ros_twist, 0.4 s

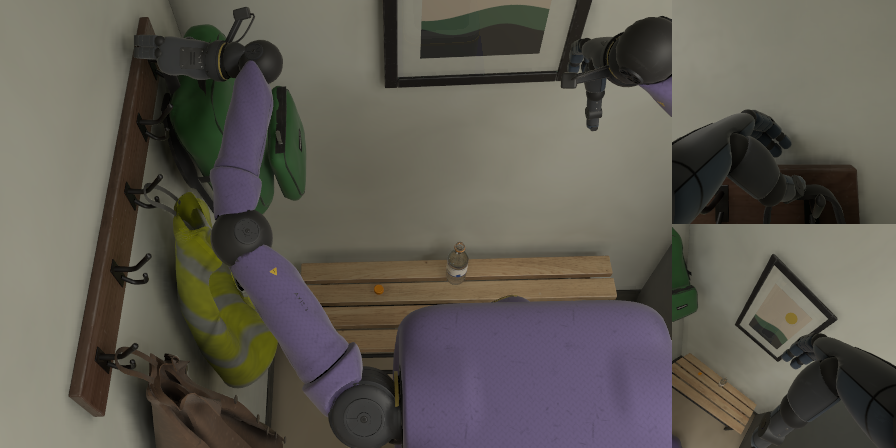R 373 -64 1387, -4 0 -100, 100 0 -4, 83, tips 17 -11 104, 26 92 107, 7 92 107. L 596 594 1275, 54 64 -55, 36 -76 -54, 38, tips 18 -14 105, 26 -68 106, 7 -68 106. Camera -302 217 2216, 50 7 -86, 1 -100 -7

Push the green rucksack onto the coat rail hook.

right_twist: {linear: {x: -0.001, y: -0.001, z: 0.000}, angular: {x: 0.00, y: 0.00, z: 0.00}}
right_gripper: {position: 0.083}
right_thumb: {thumb_x: 0.000, thumb_y: 0.000, thumb_z: 0.000}
right_index: {index_x: 0.000, index_y: 0.000, index_z: 0.000}
right_middle: {middle_x: 0.000, middle_y: 0.000, middle_z: 0.000}
left_twist: {linear: {x: 0.002, y: 0.027, z: -0.031}, angular: {x: 0.00, y: 0.00, z: 0.00}}
left_gripper: {position: 0.041}
left_thumb: {thumb_x: -0.003, thumb_y: 0.001, thumb_z: 0.002}
left_index: {index_x: 0.000, index_y: 0.000, index_z: 0.000}
left_middle: {middle_x: 0.000, middle_y: 0.000, middle_z: 0.000}
